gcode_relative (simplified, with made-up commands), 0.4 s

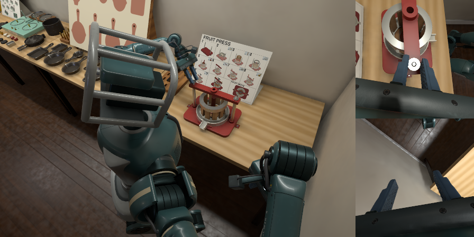R 288 -299 357, 1 1 -100, 0 100 1, 69. L 335 358 221, 25 -52 -82, -90 -43 0, 23. Base. Camera 78 -414 896, 12 63 -77, 96 -28 -8

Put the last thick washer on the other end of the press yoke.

T2 G91 G1 X-0.1 Y-0.4 Z-4.8 A0.0 B0.0 C0.0 S0.0
